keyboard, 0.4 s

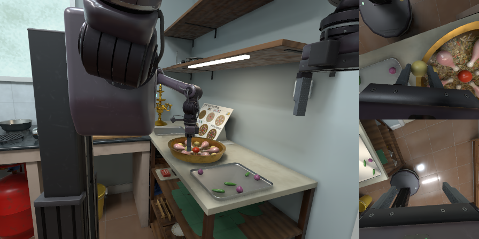R 255 36 297, 0 100 0, 16 0 -99, 110. L 61 310 874, 0 100 0, 3 0 100, 39. Base. Camera 410, 1 19 98, 100 -5 0

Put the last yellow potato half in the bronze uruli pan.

L> a41 f11 w84 q4 x2
